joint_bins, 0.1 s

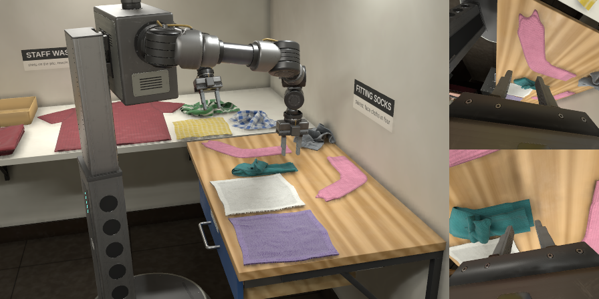R joints 82 11 -115 69 -63 4 -107, 564 -141 869, -5 1 -100, 97 -23 -5, 44. L joints 74 57 -93 122 -56 1 56, 399 221 973, -5 -49 -87, 100 -9 0, 49. Torso joints 844. Base. Camera -364 -1725 1608, 36 86 -37, 92 -40 -3

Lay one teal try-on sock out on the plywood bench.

124 126 126 120 131 131 124 101 128 128 128 128 128 128 128 113 128 128 128 128
